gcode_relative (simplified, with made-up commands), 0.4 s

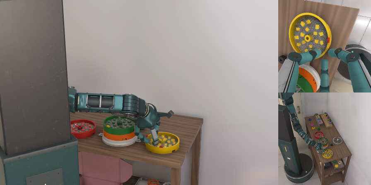R -51 -466 59, 13 -30 -94, -36 87 -33, 20, tips 0 -18 152, 16 9 152, -16 9 152. Base. Camera -1288 316 830, 80 -47 -37, -50 -86 0

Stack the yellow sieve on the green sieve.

G91 G1 X0.1 Y0.4 Z-27.6 A0.0 B0.0 C0.0 S22.7
